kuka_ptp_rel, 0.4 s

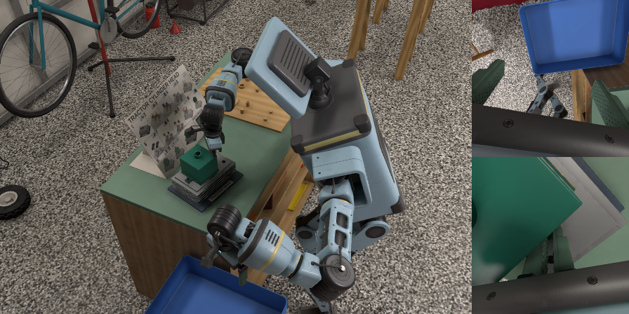R joints 118 29 -97 105 88 -77 59, 481 -77 101, 7 9 -99, 31 -95 -7, 8. L joints 96 87 -46 107 97 -115 65, 374 512 257, 0 0 -100, 70 -72 0, 110. Torso joints 425. Base. Camera 277 1221 1399, 6 -71 -70, -100 -5 -4

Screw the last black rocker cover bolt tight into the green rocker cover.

R: PTP_REL {A1 0.54, A2 0.14, A3 -0.34, A4 0.05, A5 0.00, A6 0.27, A7 -34.50}
R: GRIP(23.4)
L: PTP_REL {A1 0.11, A2 0.07, A3 0.10, A4 -0.05, A5 0.06, A6 -0.09, A7 -0.08}
SET_torso({t1 -0.8})
